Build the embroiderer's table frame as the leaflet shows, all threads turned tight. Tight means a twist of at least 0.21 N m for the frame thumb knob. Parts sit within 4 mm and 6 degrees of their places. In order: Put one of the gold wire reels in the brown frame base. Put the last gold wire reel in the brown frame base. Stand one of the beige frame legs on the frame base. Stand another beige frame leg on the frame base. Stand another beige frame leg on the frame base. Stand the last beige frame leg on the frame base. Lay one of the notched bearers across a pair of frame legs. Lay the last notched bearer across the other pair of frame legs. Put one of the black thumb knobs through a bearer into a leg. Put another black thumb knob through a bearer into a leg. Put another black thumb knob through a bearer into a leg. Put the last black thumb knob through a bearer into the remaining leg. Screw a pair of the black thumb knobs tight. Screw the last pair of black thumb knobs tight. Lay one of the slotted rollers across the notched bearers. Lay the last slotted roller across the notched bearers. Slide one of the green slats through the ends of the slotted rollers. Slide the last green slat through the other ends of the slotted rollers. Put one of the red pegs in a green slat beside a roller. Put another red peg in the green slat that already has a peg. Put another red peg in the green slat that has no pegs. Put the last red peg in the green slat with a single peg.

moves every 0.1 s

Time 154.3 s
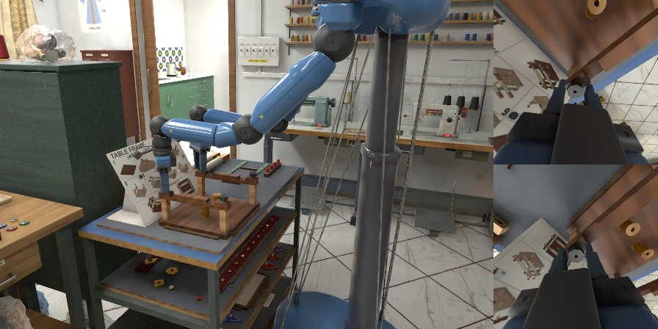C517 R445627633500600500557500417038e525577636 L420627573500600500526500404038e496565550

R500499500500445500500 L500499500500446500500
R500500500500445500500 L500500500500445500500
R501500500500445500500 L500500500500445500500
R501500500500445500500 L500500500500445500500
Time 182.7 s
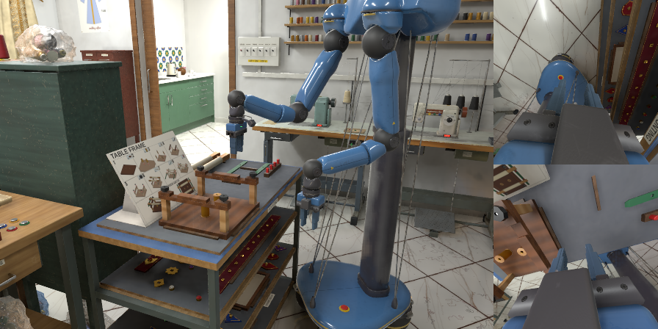C517 R483614651500600500546500589038e553576685 L552667583499600500417499555038e627588605

R507499485500466500500 L452455480501466500500
R506500485500466500500 L453456480500466499500
R506500486500466500500 L453456480500466499500
R506500486500466500500 L453457480500466500500
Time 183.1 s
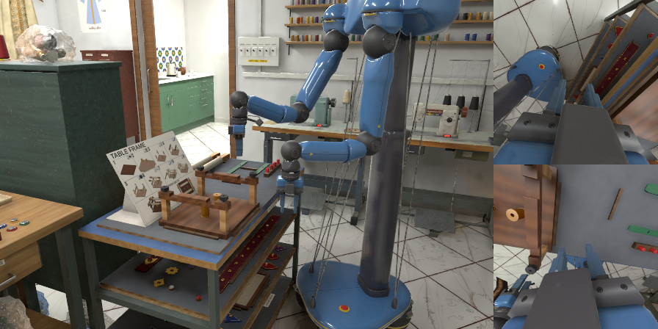C517 R486614644500600500495500600038e554575683 L531647574500600500400500506038e607590599

R506500485500465500500 L453458480500466500500
R507500485500465500500 L453459480500467500500
R507500486500466500500 L453460480500467500500
R507500486500466500500 L454461480500466500500
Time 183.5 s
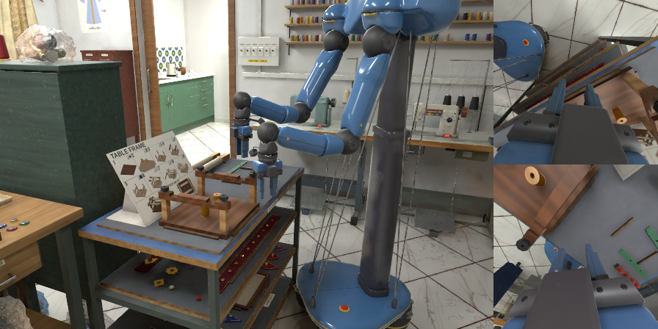C517 R489614638500600500450500587038e555575680 L512631566500600500408500461038e584586591

R506499486500466500500 L454463481500466500500
R506499486500466500500 L455466481500467501500
R506500486500465500500 L458472482500470501500
R506500486500465500500 L462479484500473500500
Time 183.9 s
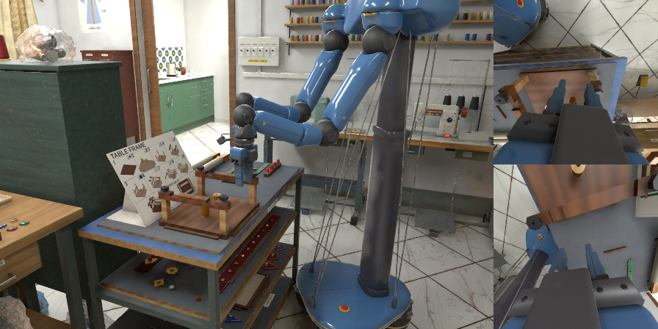C517 R492614631500600500410500543038e555574677 L490614556500600500443500418038e563575583

R507500486500466500500 L468490487500476500500
R507500487500466500500 L473499489500480501500
R507501486500466500500 L482510492500487501500
R506501486500466500500 L489518496500492501500
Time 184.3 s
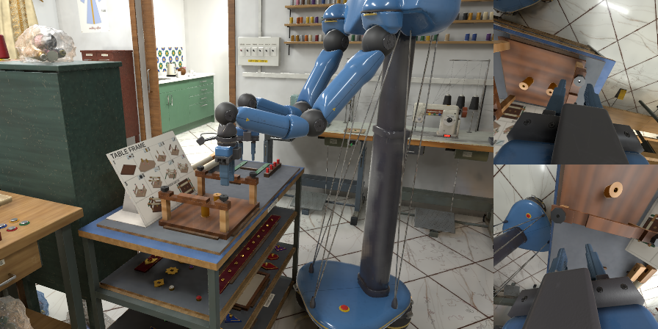C517 R495614625500600500400500492038e556573674 L477613551500600500470500404038e552566579

R506501486500466500500 L495517498
R506500486500465500500 L498511499499499500500
R507501487500465500500 L500506500
R507502487500466500500 L500502501
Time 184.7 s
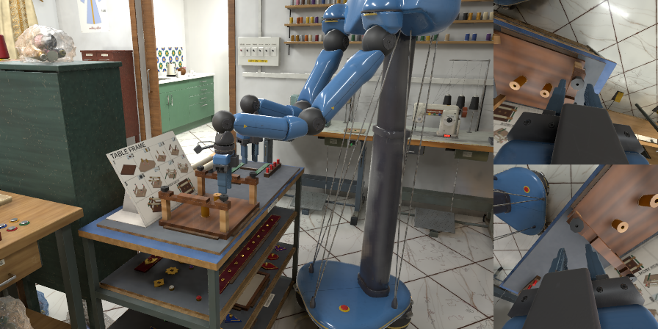C517 R498615619500600500419500442038e556572671 L476619551500600500474500403038e551565578

R506503487499466500500 L501501501
R506504487499467500500
R505505488500471501500
R504505490500476501500
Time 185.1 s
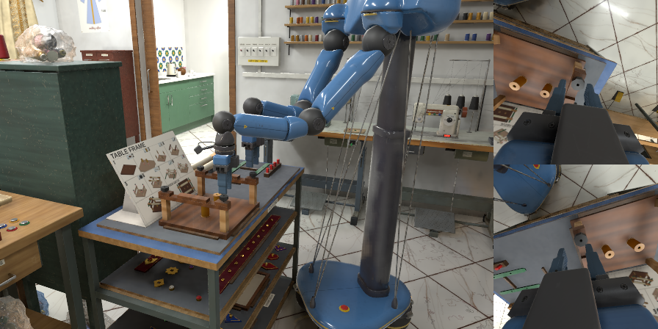C517 R500617613500600500456500410038e557571668 L476619551500600500474500403038e551565579

R503506493500484500500
R502507497500491500500
R501505499500496500500
hold
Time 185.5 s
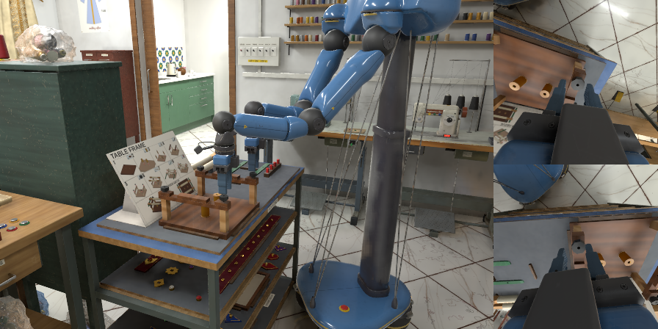C517 R501619611500600500472500404038e557571667 L476619551500600500474500403038e551565579

R500500500
hold
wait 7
L500500499
R500500499
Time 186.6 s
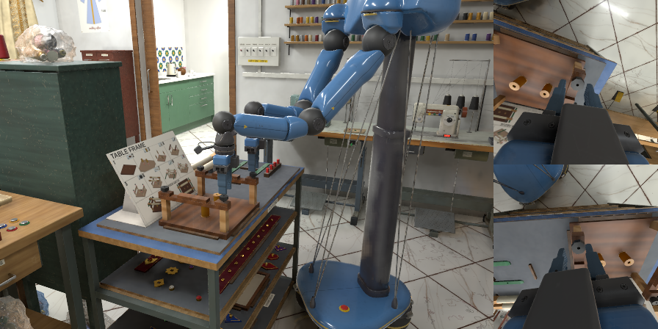C517 R501620611500600500472500404038e557571667 L476619551500600500474500403038e551565579

L500499499
hold
hold
R499507498 L498509499
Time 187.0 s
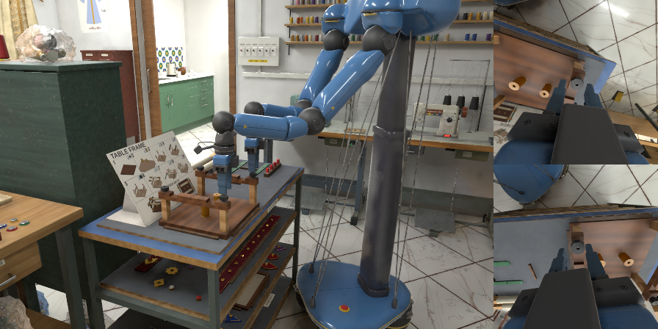C517 R501620610500600500472500404038e557570667 L476619550500600500474500403038e551565578

R498515496 L496517498501500500500
R499516497 L497518498
R499512498500501500462 L499514499500500500462
R500506500 L500507500
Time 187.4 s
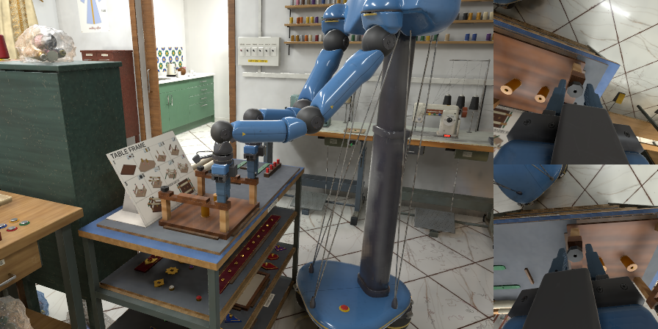C517 R500627609500600500471500404038e556570666 L475627550500600501474501404035e549563578

hold
L500499500
hold
hold
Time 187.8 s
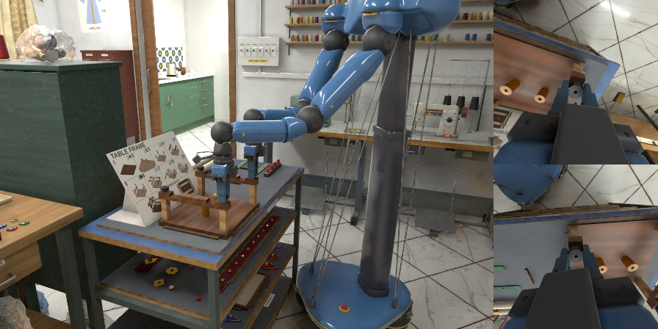C517 R500627609500600500471500404028e556570666 L475627550500600500474500404028e549563578

R500500500500503500500 L500500500500504501500
R500501500500523500500 L500500500500523501500
R500502500500544500500 L500501500500544500500
R500502500500552500500 L500501500500553500500
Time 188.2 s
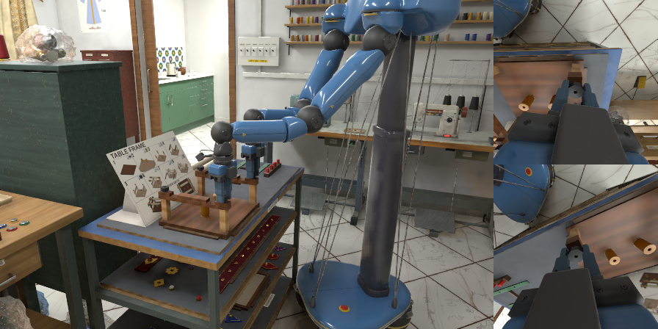C517 R500627610500600500433500426028e556570666 L475627550500600500434500425028e549563578

R500502500500553500500 L500501500500554501500
R500502499500554500500 L500501500500554501500
R500502499499555500500 L500501500500555500500
R500502499499554500500 L499501500500555500500
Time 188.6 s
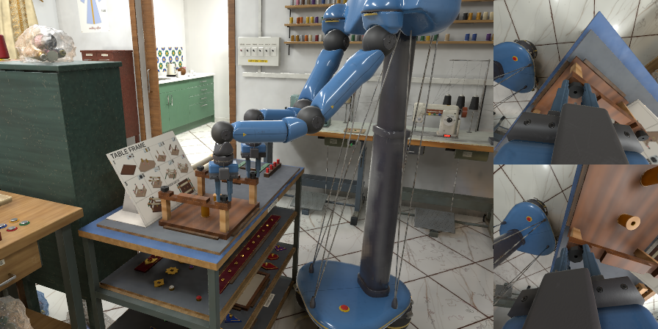C517 R500627610500600500400500500028e556570666 L475627550500600500400500499028e550563578

R500502499499554500500 L499501500500554500500
R500501499499554500500 L499501500500554500500
R499501499499554500500 L499501500500555501500
R499501499499554500500 L500501500500554501500
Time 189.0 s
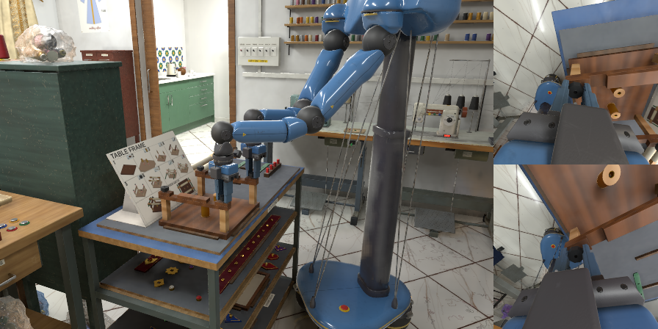C517 R500627610500600501432500574028e556570666 L475627550500600500432500574028e549563578

R499501499499554500500 L499501499500554501500
R499501499499554500500 L499501499500554500500
R499501499499554500500 L499501500500554500500
R499501499499554501500 L499501500500555501500
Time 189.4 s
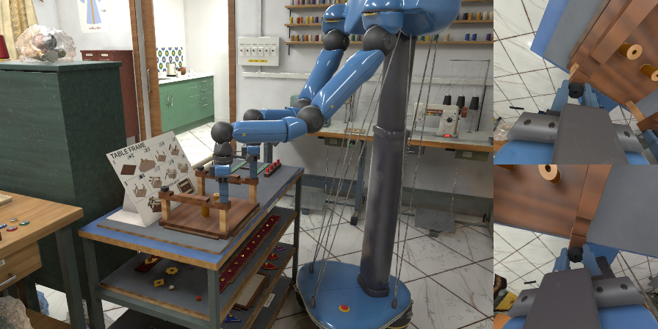C517 R500627609501600500498500600028e556569666 L475627550500600500498500600028e549563578

R499501499499554501500 L499501500500555501500
R499501500499554501500 L499501500500554501500
R499501500499554501500 L499501500500554501500
R499501500500554501500 L499501500500555501500
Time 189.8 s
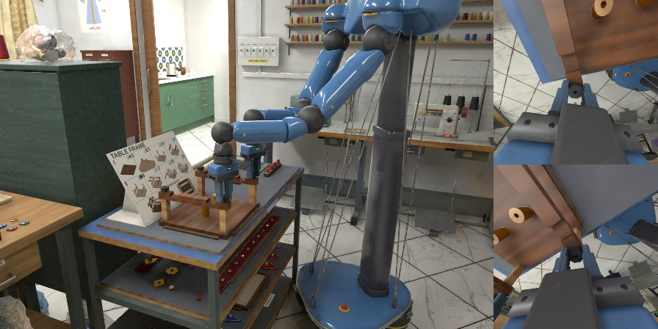C517 R501627609500600500579500561028e556570666 L475627550500600500580500560028e550563578

R499501500500554500500 L499501500500555501500
R499501500500554500500 L499501500500554500500
R499501500500554501500 L499501500500554500500
R499501500500554501500 L500501500500555501500
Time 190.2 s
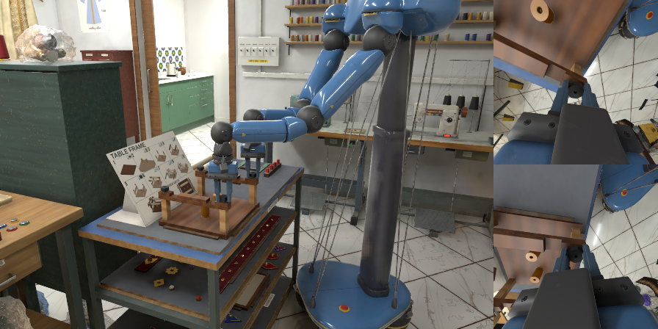C517 R500627609500600500598500482028e556570666 L475627550500600500598500481028e549563578

R499501500500550500500 L500501500500555501500
R500501500500531500500 L500500500500554501500
R500501500500511501500 L499500500500550500500
L499500500500531500500
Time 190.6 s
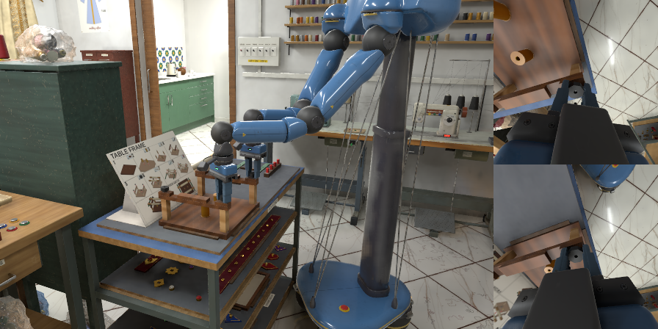C517 R500627609500600499584500446028e556570667 L475627550500600500557500418028e549563578

L500500500500511500500
hold
hold
R500501500500499500510 L500500500500500501510
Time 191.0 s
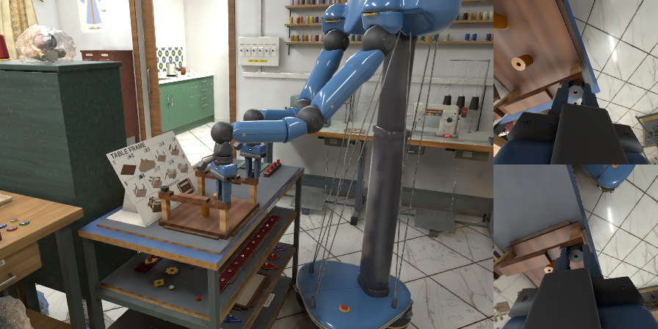C517 R500627609500600499584500446028e556570667 L475627550500600500554500416028e549563578

hold
hold
hold
hold
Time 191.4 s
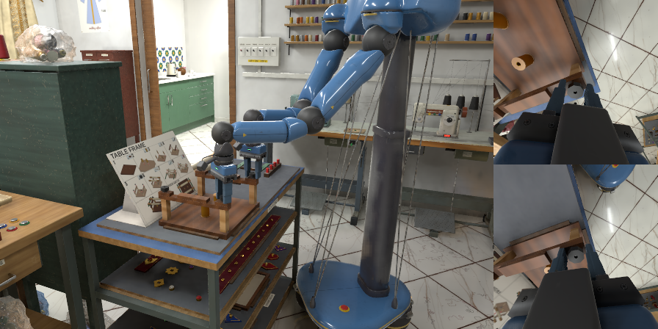C517 R500627609500600500585500447038e556570667 L475627550499600500554500416038e550564578

hold
R500499500500496500500 L500500500500496500500
R500498500500477500500 L500499500500476500500
R500498500500456501500 L500498500501456500500
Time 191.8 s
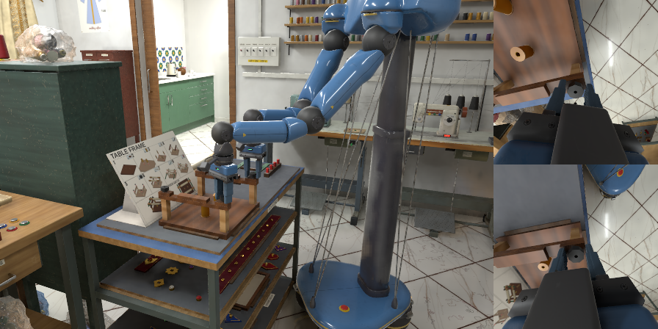C517 R500627609500600500592500461038e556570666 L475627550499600500567500425038e550564578

R500498500500447501500 L500498501501447500500
R500499500500445500500 L500499500500445499500
R500500500500445500500 L501500500500445499500
R500500501500445500500 L500499500500445500500
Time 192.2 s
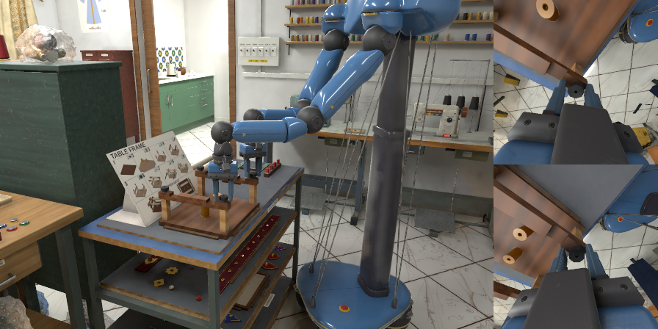C517 R500627609500600499586500551038e556570667 L475627550500600500600500509038e550563578

R501500500500445500500 L500500500500445500500
R501500500500445500500 L500500500500445500500
R500500500500445500500 L500499501500445500500
R500499500500445500500 L501499501501446500500
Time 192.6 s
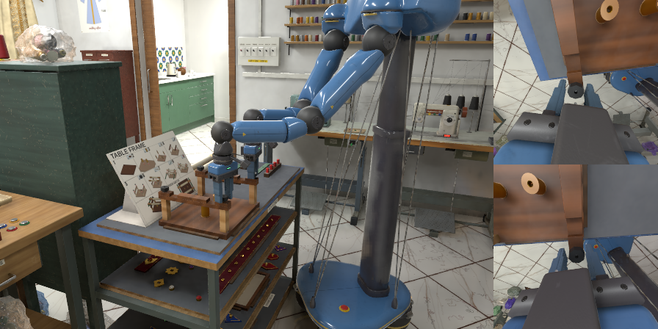C517 R500627609500600499529500596038e556570667 L475627550500600500567500574038e550563578

R500499500500445501500 L501500500501446500500
R500500500500445501500 L500500500500445500500
R500500500501446500500 L500500500500445500500
R500499500501446500500 L500500500500445500500
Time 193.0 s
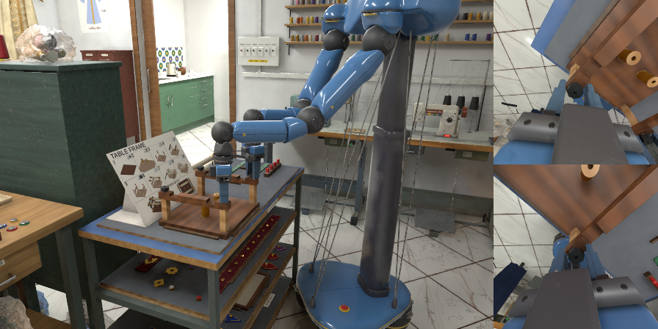C517 R500627609500600500439500579038e556570666 L475627550499600500479500598038e550564578

R501499500500445500500 L500500500501445500500
R501500501500445500500 L500499500501445500500
R500500501500445500500 L501499500500445500500
R500500500500445500500 L500499500500445500500
